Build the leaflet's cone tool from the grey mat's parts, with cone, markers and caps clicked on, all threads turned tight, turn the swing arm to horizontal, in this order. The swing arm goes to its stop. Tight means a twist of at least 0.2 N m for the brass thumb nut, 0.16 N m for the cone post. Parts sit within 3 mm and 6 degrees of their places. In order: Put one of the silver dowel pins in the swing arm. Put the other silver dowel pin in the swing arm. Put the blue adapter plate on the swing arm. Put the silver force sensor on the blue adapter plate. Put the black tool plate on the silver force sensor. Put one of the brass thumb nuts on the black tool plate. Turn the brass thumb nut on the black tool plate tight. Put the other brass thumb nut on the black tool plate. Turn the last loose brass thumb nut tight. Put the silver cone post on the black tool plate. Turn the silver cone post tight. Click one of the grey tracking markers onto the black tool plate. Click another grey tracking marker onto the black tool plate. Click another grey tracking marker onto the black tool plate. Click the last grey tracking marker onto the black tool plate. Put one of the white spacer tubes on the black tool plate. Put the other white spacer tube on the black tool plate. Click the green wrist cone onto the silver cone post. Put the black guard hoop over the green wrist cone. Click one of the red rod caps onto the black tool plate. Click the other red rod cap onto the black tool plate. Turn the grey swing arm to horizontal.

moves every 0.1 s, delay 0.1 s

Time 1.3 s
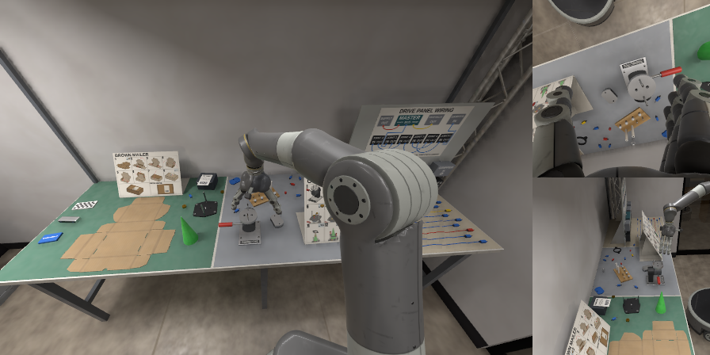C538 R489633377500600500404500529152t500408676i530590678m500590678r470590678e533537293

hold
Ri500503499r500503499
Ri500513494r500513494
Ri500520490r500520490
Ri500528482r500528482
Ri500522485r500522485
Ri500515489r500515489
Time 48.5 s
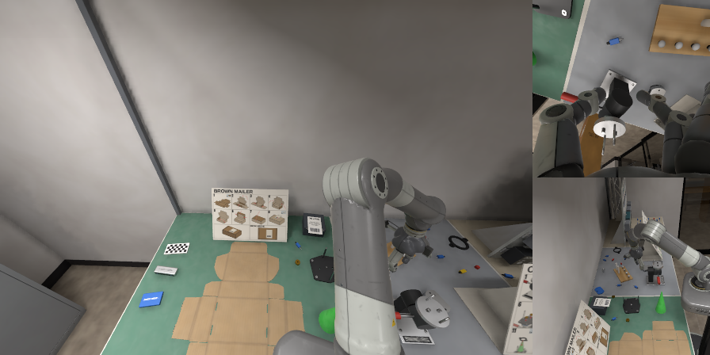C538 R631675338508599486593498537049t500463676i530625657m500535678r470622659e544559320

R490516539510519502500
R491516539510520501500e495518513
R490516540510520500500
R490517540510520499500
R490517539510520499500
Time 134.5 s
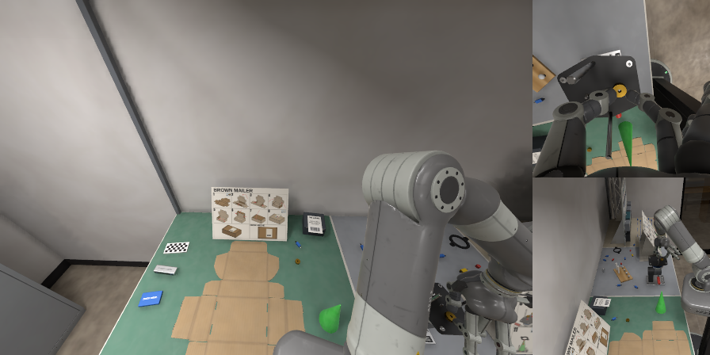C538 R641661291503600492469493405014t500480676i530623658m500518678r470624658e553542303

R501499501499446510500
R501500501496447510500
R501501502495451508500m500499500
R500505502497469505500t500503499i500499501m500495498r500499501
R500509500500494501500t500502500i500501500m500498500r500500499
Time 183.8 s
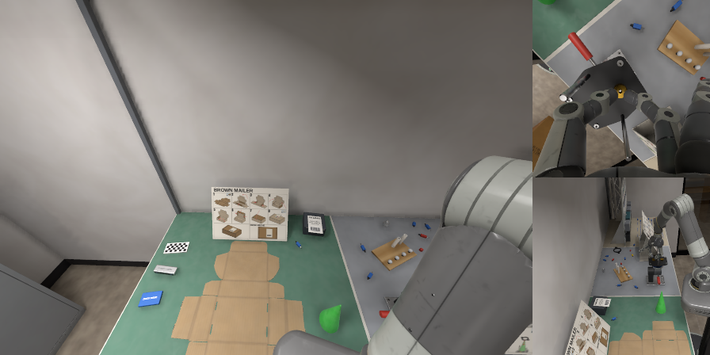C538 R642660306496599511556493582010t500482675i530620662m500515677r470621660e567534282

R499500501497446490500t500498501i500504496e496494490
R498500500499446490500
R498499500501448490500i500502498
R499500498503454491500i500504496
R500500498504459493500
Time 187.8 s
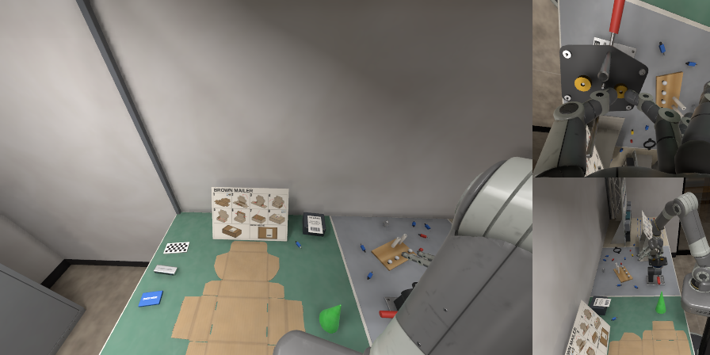C538 R642662307502600507494493600010t500482675i530623659m500515677r470618663e566532278

R501503499503555510500i500492506m500494499r500498502
R500503499504555510500t500505499i500492506m500493498r500498502
R500501499505544508500t500504499i500495504m500494498r500498501
R500496500503523504500t500501500i500503498m500498499r500503497
R499494501499496499500t500498501i500510492m500502501r500506495
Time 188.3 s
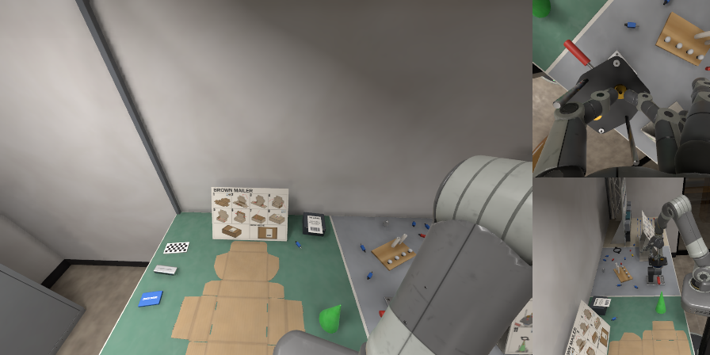C538 R642662306495599516576494565008t500483675i530613667m500514677r470611668e567535285

R499495501496469495500t500495501i500510492m500505501r500516487
R500498502495452492500i500508493m500506502
R500500501496446491500
R498500500497446490500r500504496e495494488
R498499500499446489500i500503497
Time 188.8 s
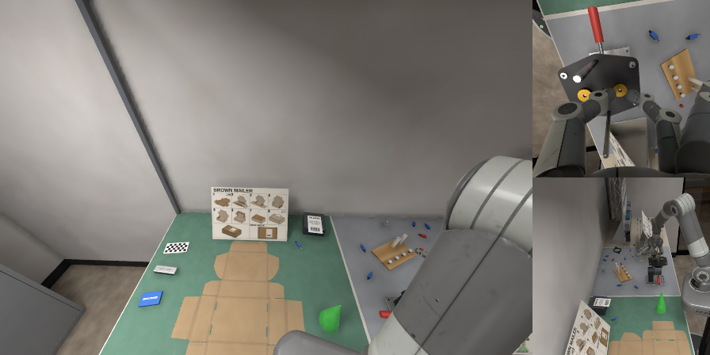C538 R642661307498600508523493597015t500480676i530623659m500518678r470624657e566533281

R498500500502449490500
R499500498503455492500
R500500498504460493500t500501500i500503497m500498500
R500504500503473496500t500502500m500496499r500499501
R500509500t500501500m500499500r500500501
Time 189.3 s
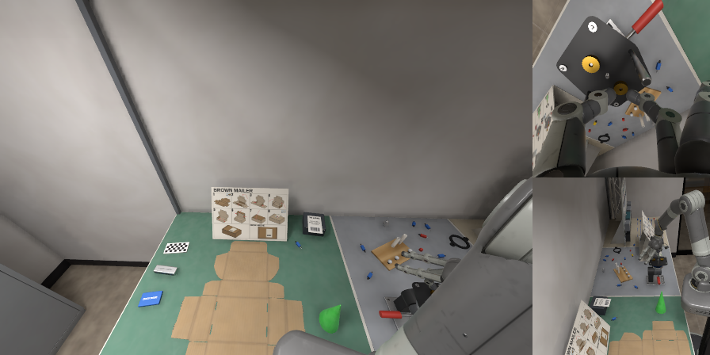C538 R642661306507599515432494573015t500479676i530622660m500518678r470625657e565530271

R500508501499510502500t500503499i500503497m500496498r500499501
R500503501497529504500t500501500i500505496m500501500r500500499
R501503501496540506500i500504497m500499500r500499500
R501503501497547508500t500504499i500501499m500494498r500500499e499508526
R501503501498553510500i500497503r500499500
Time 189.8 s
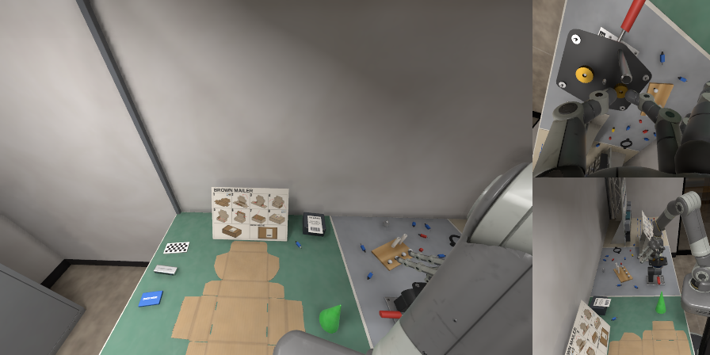C538 R642662307505599509467493594013t500481676i530624657m500516677r470620661e566531275

R501503500500555511500i500495504r500499500
R501503500502555511500
R501503499504555510500i500497502r500502498
R500502499505551509500i500497502r500505496e500506510
R499498500504532505500t500502499i500499500m500497499r500508493
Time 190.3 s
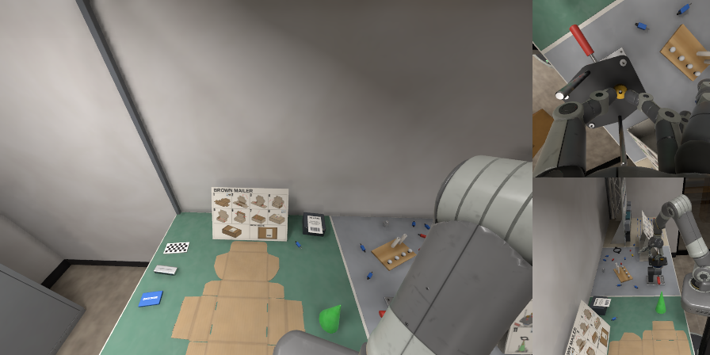C538 R643663306495599513564493576010t500481675i530618663m500515676r470613667e567535285

R499494501501508501500t500500499i500505496m500501501r500508494
R499494501498479497500t500498501i500508494m500504502
R500497501495456494500t500497501i500507494m500505502
R500499502495447491500r500505496
R499500501496446490500r500505496
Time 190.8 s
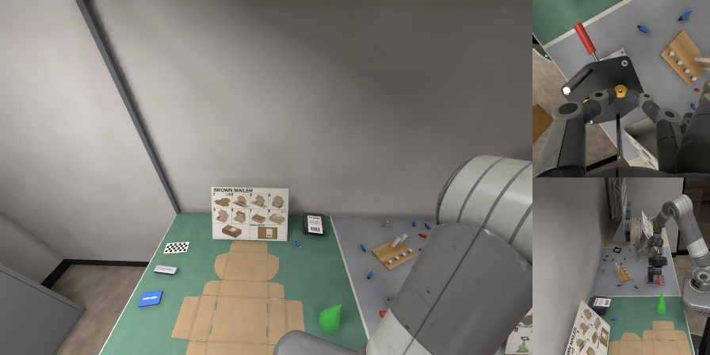C538 R642660307496599509541493591014t500480676i530624658m500517678r470619662e566535284

R498499499499447489500r500505496
R498499499501447490500r500503497e496491480
R499500499502452491500
R500501500504458493500
R500502499504467495500t500501500m500498499
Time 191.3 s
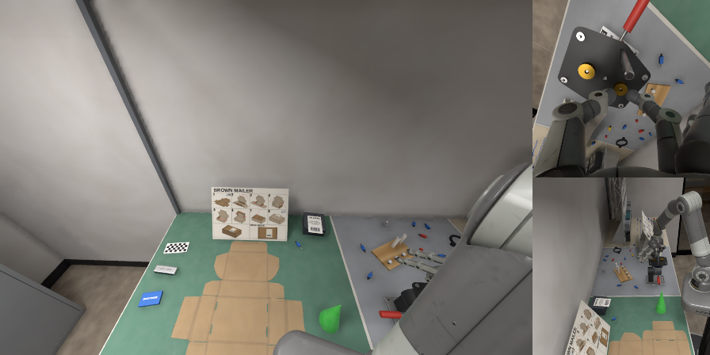C538 R642661307506599511446494584015t500480676i530624657m500518678r470624658e565530274

R500506498502483497500t500504499i500498502m500493498r500498502
R500509500500502500500t500501500i500500501m500498500r500501500
R500506502498522503500t500504499i500498502m500493498r500497502
R501503502496536506500i500493506m500495499r500495505
R501504502496544508500t500504499r500494505e498508526
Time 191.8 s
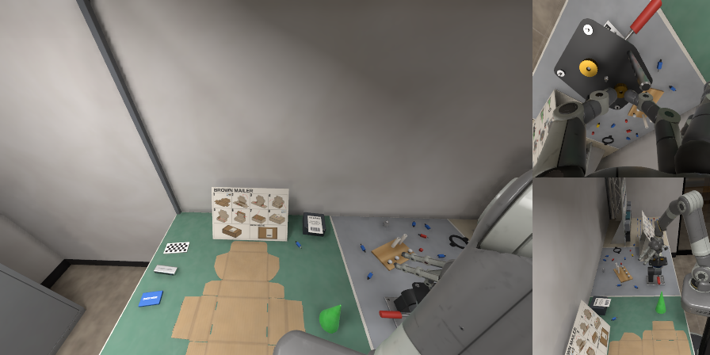C538 R642662307506599512445493583010t500481675i530623658m500515677r470622660e566530273

R501504501497551509500i500492506m500494498r500496503e499510528
R502503500499554510500t500505498i500492506m500493498r500495504e502511526
R502503499501555511500t500506498i500492506m500492498r500492506
R501504499503555511500t500505498i500492505r500492506
R500504499505555509500i500492505m500493498
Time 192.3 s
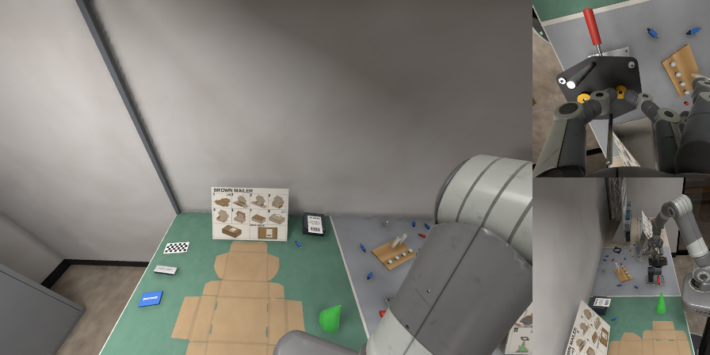C538 R643662307497600509540493591009t500482675i530611667m500514677r470613667e566535284

R500503499504541506500i500492505r500496502
R499503500502518503500t500504499i500492505m500495498r500498501
Rt500503499i500492504r500498501
Ri500496502r500495503
Ri500498501
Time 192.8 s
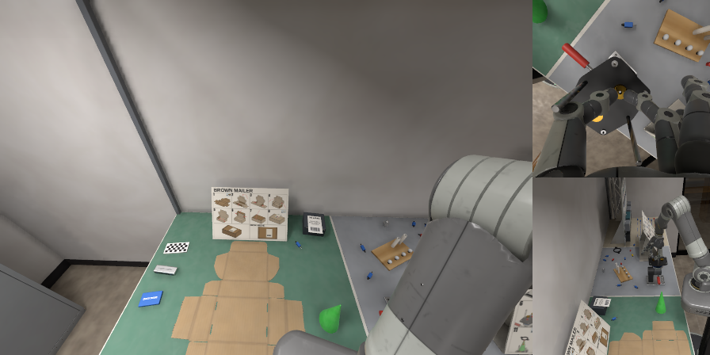C538 R643663306495599516577493563008t500482675i530599675m500514677r470607671e567536287

R500500501t500502500i500503498m500496499r500499500
R500495501t500500501i500513492m500499500r500510493
R499493501498486498500t500498501i500516490m500504501r500519487
R499496501496464495500t500496501i500516490m500506501r500519486e498498497
R499499501495450492500i500514490e498497495
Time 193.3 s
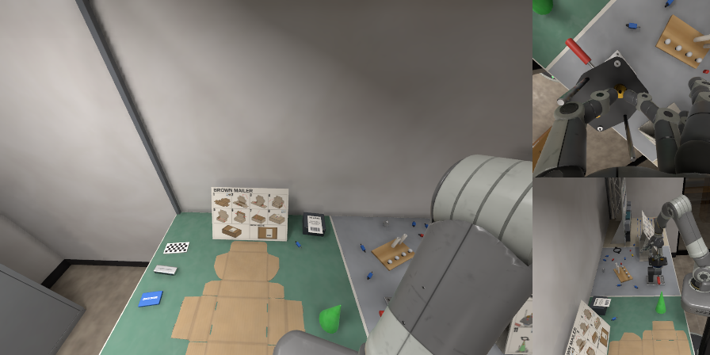C538 R642661307495599513565493575009t500482675i530611667m500515677r470617664e566535285

R499500501495446490500i500511491
R499499500498446490500t500499500r500504496
R499499500500447490500
R499500499502450490500
R499501499503456492500r500504496
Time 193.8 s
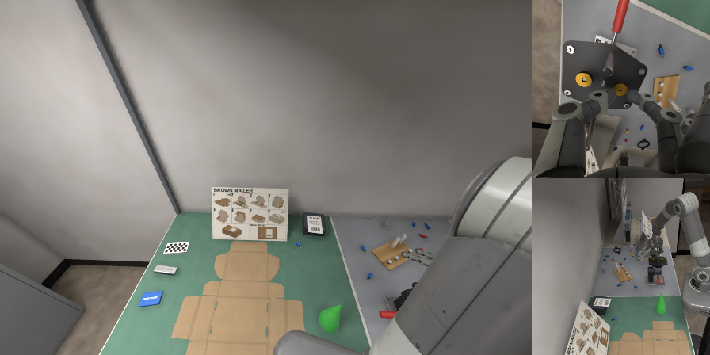C538 R642661307504600508468494595016t500479676i530624657m500519678r470622660e565532278

R499501498504461494500t500502500m500498500r500503497
R500504499503476496500t500503499i500499501m500496499r500503498
R500509500501494499500t500502500i500501500m500499500r500503497
R500507501499515502500t500504499i500499501m500495498r500502498
R500503501497532505500t500505498i500494505m500492497r500496503e497505519
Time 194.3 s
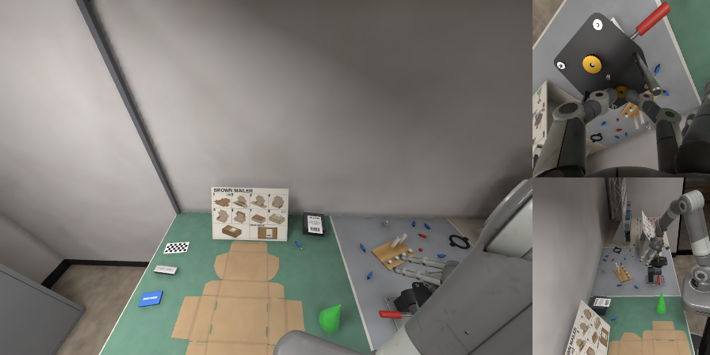C538 R642663306507599515431494572012t500481675i530625657m500516677r470623658e566530271

R501503502496541507500t500504499i500493506m500494499r500492506
R501503502496548509500i500492506
R501503501498553510500i500492506m500494499r500493505
R501503500500555511500t500505499i500492506m500493498r500494504
R501504499502555511500t500506498i500493505m500492497r500494504e503510520
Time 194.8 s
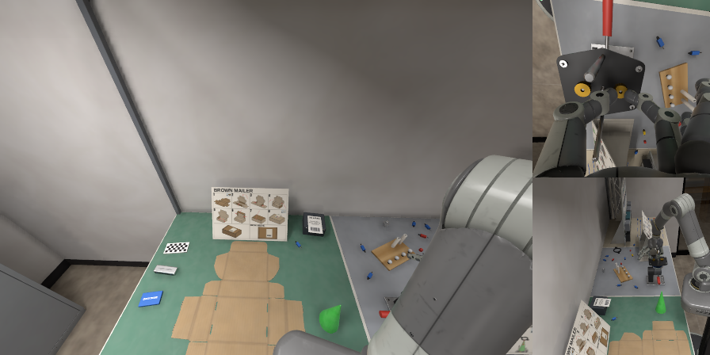C538 R642663307500600507511493599009t500482675i530615665m500514677r470615665e566533282

R501504499505555510500t500507498i500492505m500491497r500493505e502508516
R500502499505548508500
R499497500503528504500t500504499i500502498m500495499r500502499
R499494501500502500500t500498500i500513491m500501500r500512491
R499495501497474496500t500494501i500518487m500505501r500515489
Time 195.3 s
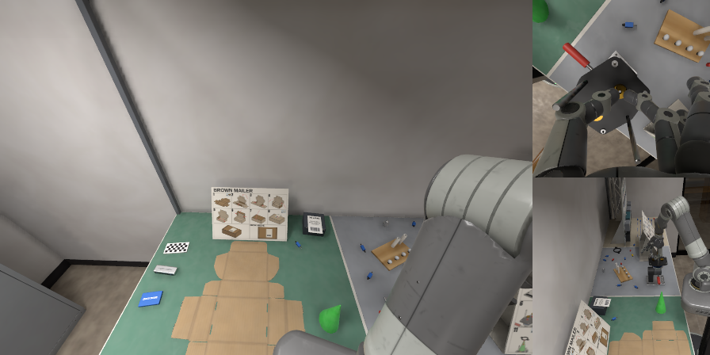C538 R642662306495599516576494564003t500486674i530608669m500512676r470609668e566536288

R500497501495454493500r500512491
R500499501495447491500t500496501r500507494
R499500501497446490500e495493486
R498500500499446490500
R498500500501448490500
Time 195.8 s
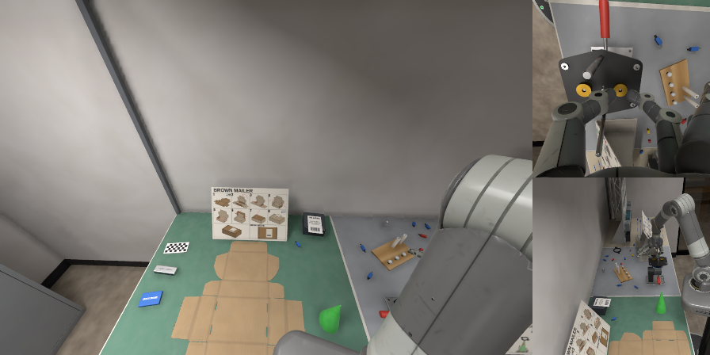C538 R642661307501600507496493600015t500480675i530624657m500518678r470624657e565533282

R499500499503454491500
R500499498504459493500
R500502499504470495500t500501500m500498500r500500501
R500508499502486498500t500506498i500496503m500491497r500497503
R500509500499506501500t500502500i500499500m500497499r500499501
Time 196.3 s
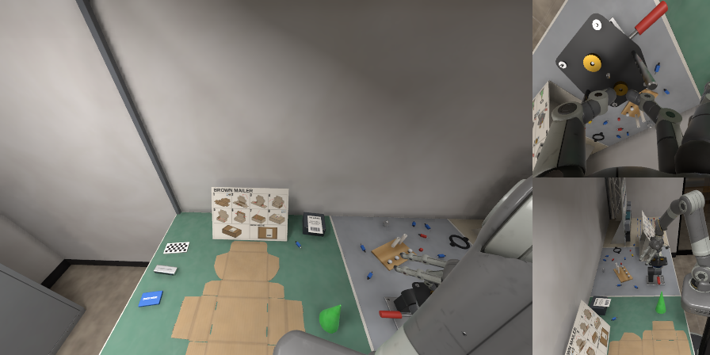C538 R642662307507599516429494570014t500480676i530624657m500517678r470625657e565530271

R500505501497526504500t500507498i500496504m500490497r500495504
R501503501496538506500i500493505m500491497r500492506e497506523
R501503501497546508500t500507498m500490497
R501504501498552510500i500491507m500489496r500492506
R501503500499555511500i500496503m500490497r500492505
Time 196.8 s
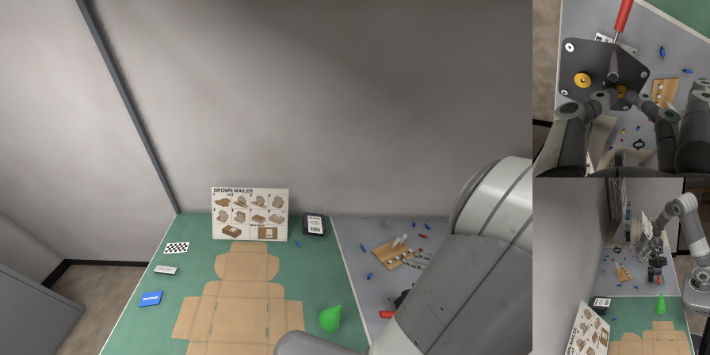C538 R642663307504600508482493598008t500483675i530612667m500514677r470616664e565532279

R501504500501555511500t500504498i500498501m500492497r500492505e503512524
R501504499504555510500t500503499m500493498r500492505e502510519
R500503499505554509500t500502499i500502499m500494498r500493504
R500499499504536506500t500501500i500506496m500496499r500499501
R499495500t500498501i500514490m500501500r500510494
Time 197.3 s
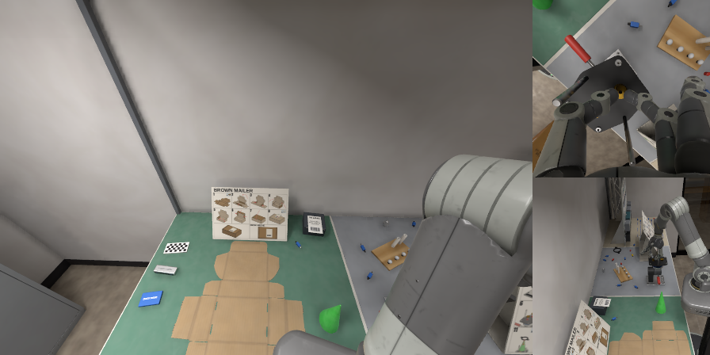C538 R643662306495599515574494567007t500484674i530605672m500514677r470605671e566537288

R499494501498485498500t500496502i500518486m500504501r500514491
R499496501495460494500t500495502m500506502r500514490
R500499502495448491500i500508493m500504501r500511491
R499500501496446490500t500498500i500504496
R498499500498446490500i500502498m500501500e495492483
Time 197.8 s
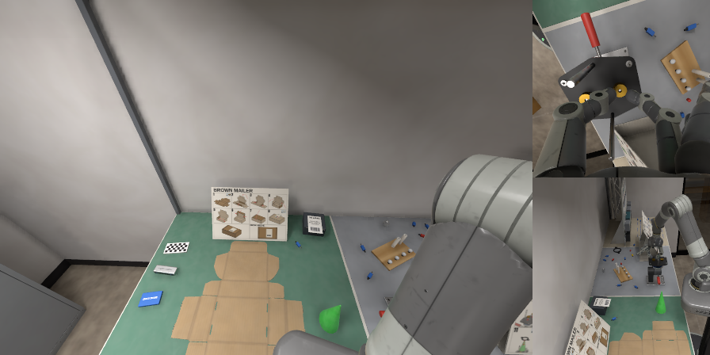C538 R642661307498600508526493596015t500480676i530623659m500518678r470622659e565535284

R498499500501446490500
R499500499503451491500
R500500498504457492500
R500501499504464494500m500499500
R500506500502480496500t500504499i500498502m500494498r500498502
